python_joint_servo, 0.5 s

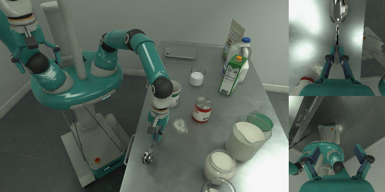R joints -22 8 82 -19 97 21, 399 -193 336, 0 0 -100, 0 -100 0, 96. L joints -11 62 48 -16 70 -41, 657 91 43, 6 -9 -99, -83 -55 0, 10. Torso joints 523. Camera 1008 -213 667, -62 43 -66, 56 83 1
right.servo_j([-0.385, 0.134, 1.436, -0.326, 1.701, 0.363])
right.gripper.move(0.096)
left.servo_j([-0.188, 1.091, 0.831, -0.282, 1.222, -0.710])
left.gripper.move(0.010)
torso.move(0.523)

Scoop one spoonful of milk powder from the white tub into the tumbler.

left.servo_j([-0.157, 0.980, 0.761, -0.433, 1.553, -0.788])
left.gripper.move(0.007)
